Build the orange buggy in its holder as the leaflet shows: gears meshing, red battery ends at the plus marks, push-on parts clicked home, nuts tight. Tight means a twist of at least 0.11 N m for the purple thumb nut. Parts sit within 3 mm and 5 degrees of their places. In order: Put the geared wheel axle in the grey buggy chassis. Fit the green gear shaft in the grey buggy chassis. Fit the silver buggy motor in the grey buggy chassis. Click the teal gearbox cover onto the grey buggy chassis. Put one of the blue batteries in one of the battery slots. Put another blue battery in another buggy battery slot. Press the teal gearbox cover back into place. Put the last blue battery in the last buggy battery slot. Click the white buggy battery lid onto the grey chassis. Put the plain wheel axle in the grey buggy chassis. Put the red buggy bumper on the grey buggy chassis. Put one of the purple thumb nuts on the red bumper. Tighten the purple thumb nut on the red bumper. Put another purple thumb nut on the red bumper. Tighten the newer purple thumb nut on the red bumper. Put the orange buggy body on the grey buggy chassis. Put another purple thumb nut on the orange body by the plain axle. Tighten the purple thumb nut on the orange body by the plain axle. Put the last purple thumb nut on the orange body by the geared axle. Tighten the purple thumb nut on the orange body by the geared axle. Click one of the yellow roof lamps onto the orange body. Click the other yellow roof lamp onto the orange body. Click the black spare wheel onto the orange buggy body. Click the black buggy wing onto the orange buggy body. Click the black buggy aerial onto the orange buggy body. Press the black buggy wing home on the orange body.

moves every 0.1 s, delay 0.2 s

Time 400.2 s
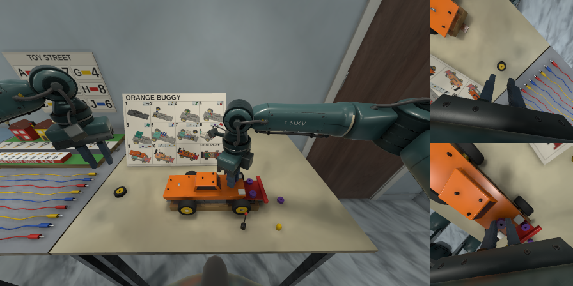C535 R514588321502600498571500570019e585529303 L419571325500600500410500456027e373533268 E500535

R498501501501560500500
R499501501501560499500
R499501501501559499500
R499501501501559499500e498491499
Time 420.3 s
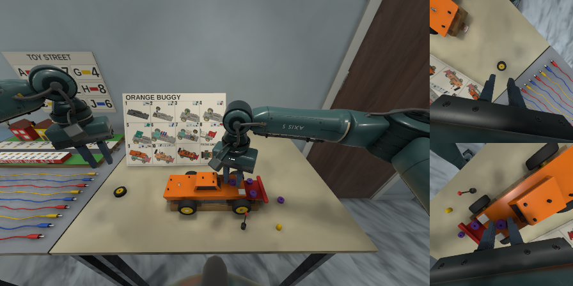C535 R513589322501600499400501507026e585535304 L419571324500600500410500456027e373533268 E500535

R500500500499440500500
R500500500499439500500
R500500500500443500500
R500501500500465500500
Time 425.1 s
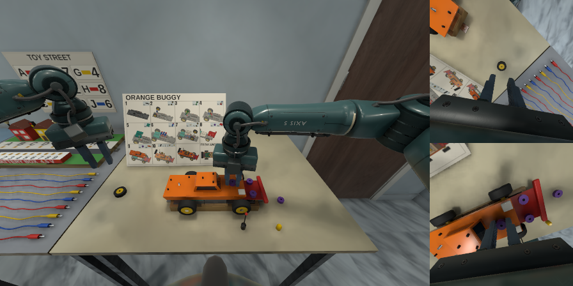C535 R514589322501600499598498479020e585528303 L419571324500600500410500456027e373533268 E500535

R499500500500505500500
R499500500500505500500
R499500500500506500500
R499500500501510500500
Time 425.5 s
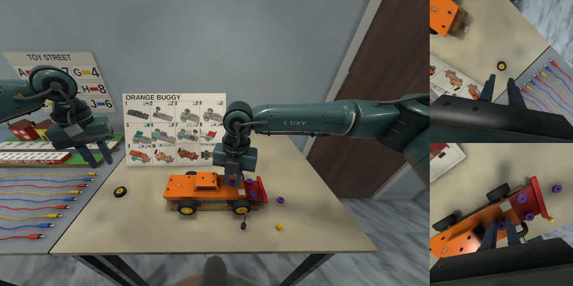C535 R514589322501600499596498473019e584528303 L419571324500600500410500456027e373533268 E500535

R499500500501513500500
R499500500500515500500
R499500500500516500500
R499500500500516500500
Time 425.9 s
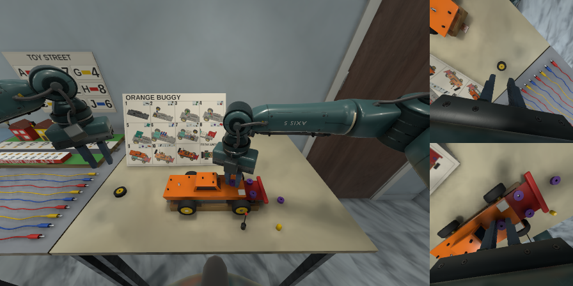C535 R514589322502600499590498456019e585527303 L419571324500600500410500456027e373533268 E500535

R499500500500516500500
R499500501500512500500
R499500501500508500500
R500500500500499500500
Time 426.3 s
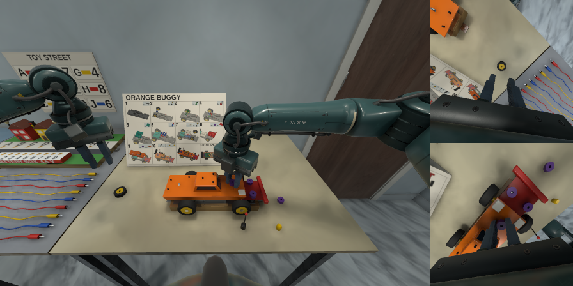C535 R514589322502600499579498438019e584527303 L419571324500600500410500456027e373533268 E500535

hold
hold
hold
hold
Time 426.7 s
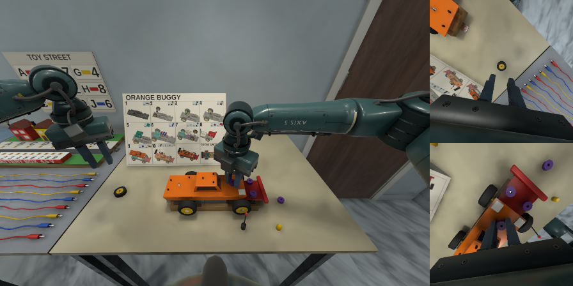C535 R514589322502600499579498438019e585527303 L419571324500600500410500456027e373533268 E500535

hold
R500500500500499500510
R500500500500499500508
hold
R500500500
hold
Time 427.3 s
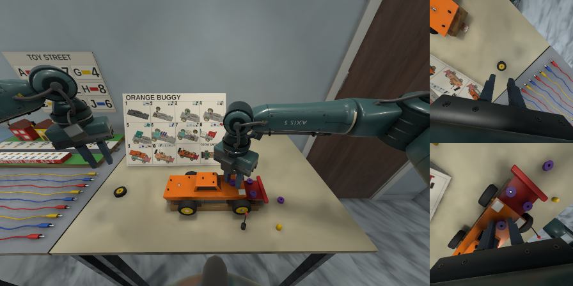C535 R514589322502600499579498439026e585527303 L419571324500600500410500456027e373533268 E500535

hold
R500491500500499500500
R504482499500496500500
R519484499500481500500
R535492498500465500500
R544501497499456501500
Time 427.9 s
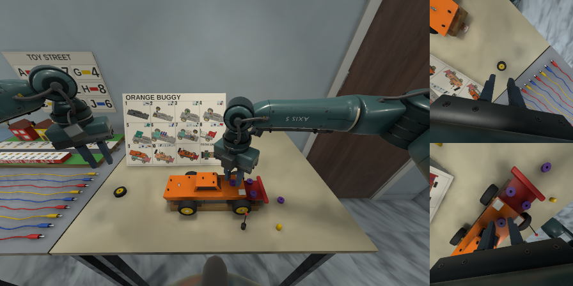C535 R517584321502600499586498449027e588525301 L419571324500600500410500456027e373533268 E500535

R547508497500454501508
R547512497500453500500
R547514497500453500500e536511472
R545518497500455500500
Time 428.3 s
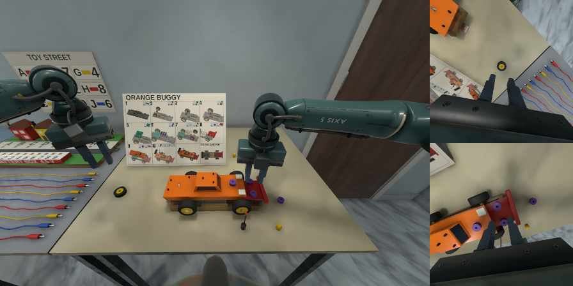C535 R536587320501600500599500513035e605530291 L419571324500600500410500456027e373533268 E500535

R540521497500460500500
R527521498500472500500
R514517499500485500500
R505510500500494500500
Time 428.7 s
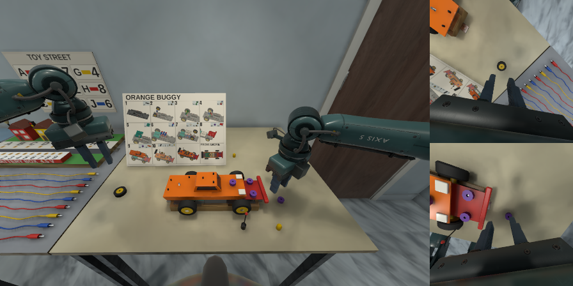C535 R552594319500600499579500561035e617536281 L419571324500600500410500456027e373533268 E500535

hold
hold
R500500500
R500501500
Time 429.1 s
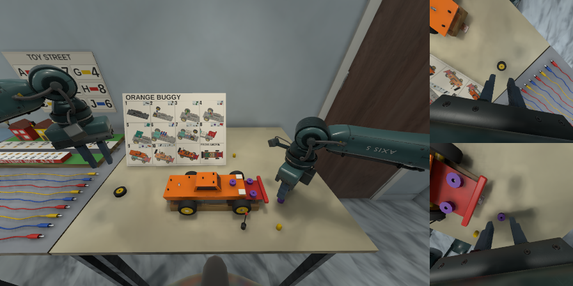C535 R554597318500600500573501568035e618537280 L419571324500600500410500456027e373533268 E500535

R500506500
R501512499501499499500
R501517499
R500519499
R500516499
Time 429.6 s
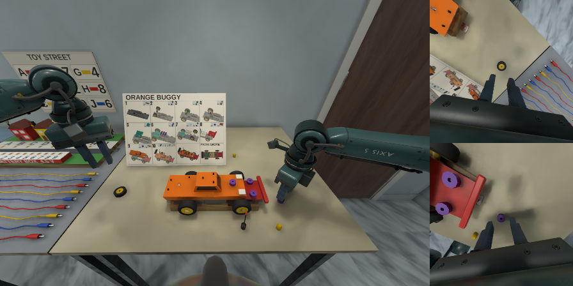C535 R554601318501600500573499568035e618539280 L419571324500600500410500456027e373533268 E500535

R500511500
hold
R500502501
hold
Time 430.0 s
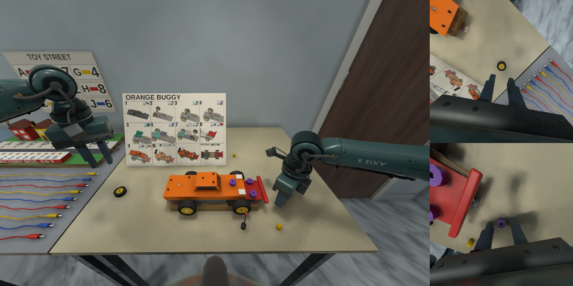C535 R554607318501600500573499568035e617541280 L419571324500600500410500456027e373533268 E500535

R500500500500500500475
hold
hold
R500500500
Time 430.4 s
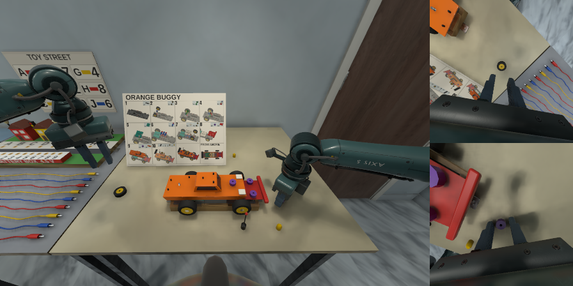C535 R554607318501600500573499568020e617541280 L419571324500600500410500456027e373533268 E500535

hold
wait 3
R500490500
R499478500500499500500
R494465500500494500500e499483501
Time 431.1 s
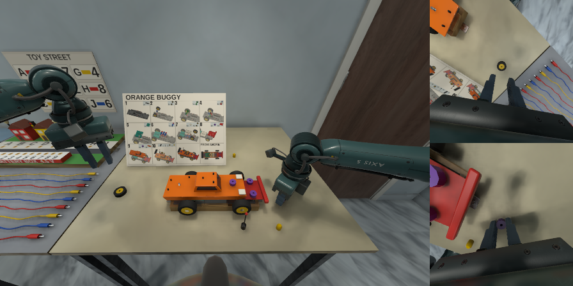C535 R554607318501600500573499568019e617540280 L419571324500600500410500456027e373533268 E500535

R488458499499487500500
R477457500500475500500
R467462501500465499500
R459472502499457499500
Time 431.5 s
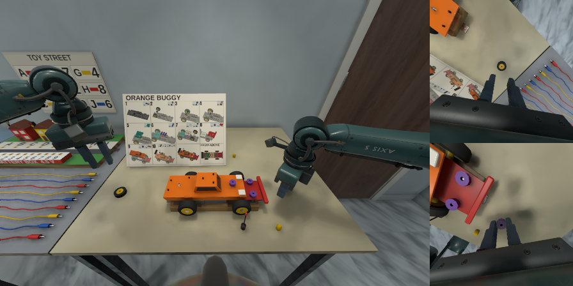C535 R551592318500600500563500578019e615534283 L419571324500600500410500456027e373533268 E500535

R454482502499453500500
R453490502499451500500e463492527
R453494501500450500500
R453495501500450500500
